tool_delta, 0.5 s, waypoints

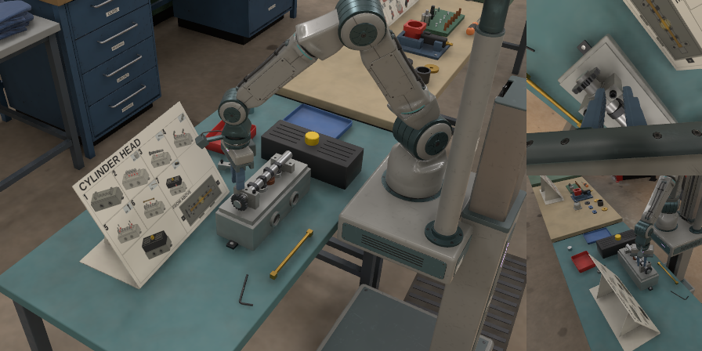R -65 988 1243, 0 100 0, -39 0 92, 22. Camera 1144, 0 61 79, 100 0 0

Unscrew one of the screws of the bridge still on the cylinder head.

R500499500500500412478
